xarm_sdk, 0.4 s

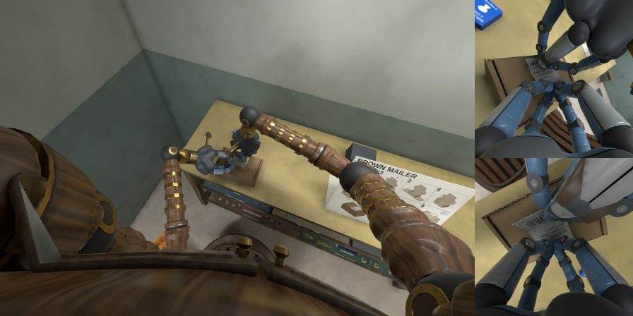R 571 91 90, -3 6 -100, 97 23 -2, 4, tips 0 -13 179, 13 -1 180, 1 11 178, -11 -1 178. L 501 139 112, 31 -78 -54, 25 -49 84, 3, tips 0 10 178, 12 -2 179, -2 -12 180, -14 -1 179. Base. Camera 95 14 917, 48 11 -87, 22 -98 0
right.set_servo_cartesian([571.1, 90.9, 89.9, -179.0, -3.8, 103.0])
right.set_gripper_position(17)
right.move_thumb(0.0, -12.7, 179.3)
right.move_index(13.2, -0.6, 179.6)
right.move_middle(1.3, 10.9, 178.3)
right.move_ring(-10.5, -1.2, 178.3)
left.set_servo_cartesian([500.9, 138.6, 111.8, 123.0, 2.5, 23.4])
left.set_gripper_position(12)
left.move_thumb(0.0, 10.1, 178.1)
left.move_index(12.4, -1.6, 178.9)
left.move_middle(-2.0, -12.2, 180.4)
left.move_ring(-14.0, -0.5, 179.3)
base.move(0.0, 0.0, 0.0)

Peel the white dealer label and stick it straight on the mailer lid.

right.set_servo_cartesian([569.6, 91.1, 74.3, -178.5, -4.0, 103.0])
right.set_gripper_position(33)
right.move_thumb(0.0, -12.3, 178.4)
right.move_index(12.1, 0.3, 179.3)
right.move_middle(-3.9, 14.5, 180.5)
right.move_ring(-15.1, 4.8, 181.3)
left.set_servo_cartesian([501.8, 138.7, 111.5, 123.0, 2.5, 23.4])
left.set_gripper_position(72)
left.move_thumb(0.0, 16.8, 178.2)
left.move_index(16.7, -1.1, 178.1)
left.move_middle(-0.1, -20.2, 178.5)
left.move_ring(-17.9, -0.5, 178.4)
base.move(0.1, 0.0, 0.0)
